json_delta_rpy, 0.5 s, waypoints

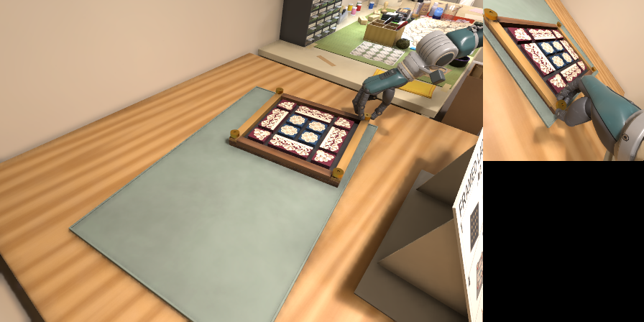R 465 -226 51, 3 2 -100, 89 45 4, 16, tips 16 32 124, 25 62 126, 6 63 125, -10 42 56, -22 42 51. Base. Camera 365 607 522, 40 -63 -66, -83 -56 3

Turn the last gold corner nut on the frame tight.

{"arm": {"position": {"x": 1.0, "y": 0.4, "z": -0.8}, "rotation": {"roll": -0.3, "pitch": -0.5, "yaw": -50.6}, "grip": 0.01, "thumb": {"thumb_x": 0.5, "thumb_y": 12.0, "thumb_z": -3.9}, "index": {"index_x": -2.3, "index_y": -10.0, "index_z": -3.0}, "middle": {"middle_x": 0.0, "middle_y": -7.0, "middle_z": -2.3}, "ring": {"ring_x": -0.4, "ring_y": -0.2, "ring_z": 0.3}, "little": {"little_x": 0.5, "little_y": -0.5, "little_z": 0.3}}, "base": {"forward": -0.2, "left": -0.1, "turn_left": 0.0}}
